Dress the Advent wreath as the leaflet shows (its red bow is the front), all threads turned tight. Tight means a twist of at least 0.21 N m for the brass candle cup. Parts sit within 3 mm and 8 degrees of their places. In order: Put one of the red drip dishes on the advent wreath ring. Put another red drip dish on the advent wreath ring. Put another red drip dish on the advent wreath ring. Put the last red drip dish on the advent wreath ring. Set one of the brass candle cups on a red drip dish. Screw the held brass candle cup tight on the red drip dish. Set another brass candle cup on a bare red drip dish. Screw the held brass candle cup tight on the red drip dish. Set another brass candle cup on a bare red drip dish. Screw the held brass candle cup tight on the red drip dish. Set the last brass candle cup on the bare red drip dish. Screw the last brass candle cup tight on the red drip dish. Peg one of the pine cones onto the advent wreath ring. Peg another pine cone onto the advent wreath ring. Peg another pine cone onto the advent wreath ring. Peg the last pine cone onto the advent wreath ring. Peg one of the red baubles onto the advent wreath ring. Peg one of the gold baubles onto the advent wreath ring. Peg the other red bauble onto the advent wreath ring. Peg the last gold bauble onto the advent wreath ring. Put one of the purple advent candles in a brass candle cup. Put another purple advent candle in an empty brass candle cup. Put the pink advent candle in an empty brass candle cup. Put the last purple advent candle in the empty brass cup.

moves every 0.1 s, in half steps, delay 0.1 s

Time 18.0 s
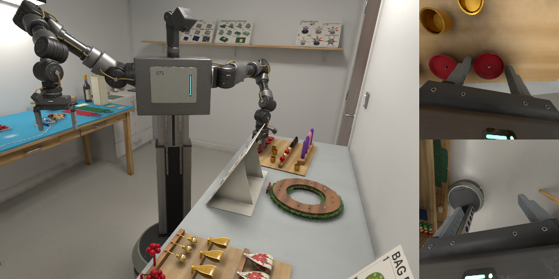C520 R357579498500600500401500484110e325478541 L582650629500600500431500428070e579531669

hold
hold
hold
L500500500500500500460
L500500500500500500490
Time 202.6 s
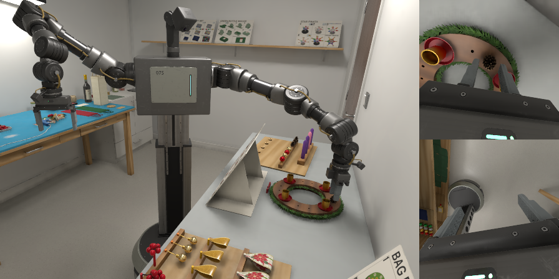C520 R357580497500600500401500484110e325478541 L634640490500600500486500401040e597548534

L473470595500492500503
L469488610498492501500
L469496613500492503500
L469500613501492502500
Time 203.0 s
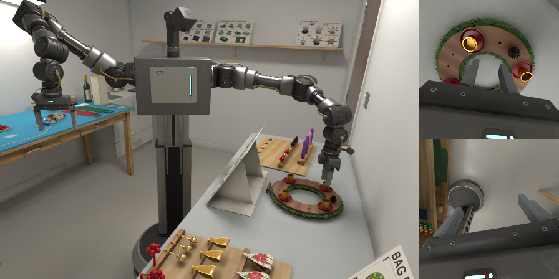C520 R357579498500600500401500484110e325478541 L629632507501600500491500400043e612541560

L469502613501492502500
L472502613501490502500
L477502614500490503500
L481502616501492502500
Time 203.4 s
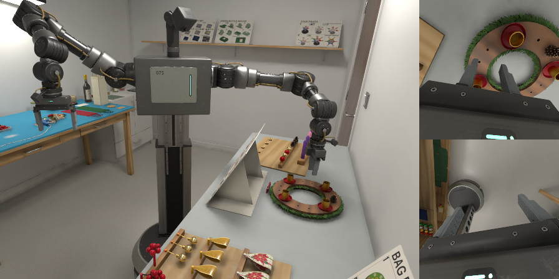C520 R357580497500600500401500484110e325478541 L623632529501600500497500400043e617539584

L487502617501492502500
L490500614501492502500
L494500616501492502500
Re498500501 L498500616501492502500e477484607
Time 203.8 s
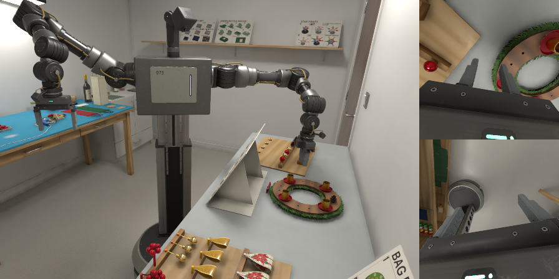C520 R357579498500600500401500484110e325478541 L620632552501600500503500400043e617536606

L502500613501492502500e473486602
L506500615498490501500e465484603
L510500614500490500500e461482596
L516500613500492500500e458484588
